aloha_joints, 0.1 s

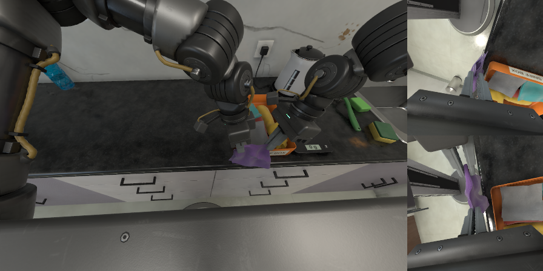R joints 139 44 -130 144 -43 26 98, 315 -216 164, -17 29 -94, 98 3 -17, 4. L joints 121 -6 -101 113 -44 21 -51, 314 -123 163, -17 -29 -94, 98 -2 -18, 10. Torso joints 687. Base. Head -3 56. Camera 120 -4 521, 56 -3 -83, -5 -100 0
[2.104, -0.111, -1.761, 1.969, -0.760, 0.368, -0.885, 0.09, 2.419, 0.776, -2.268, 2.510, -0.755, 0.456, 1.718, 0.03, 0.687, 0.000, 0.000, 0.000, -0.054, 0.979]

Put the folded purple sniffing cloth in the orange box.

[2.096, -0.184, -1.761, 1.888, -0.759, 0.378, -0.885, 0.05, 2.521, 0.815, -2.441, 2.505, -0.729, 0.477, 1.607, 0.00, 0.687, 0.000, 0.000, 0.000, -0.054, 0.979]
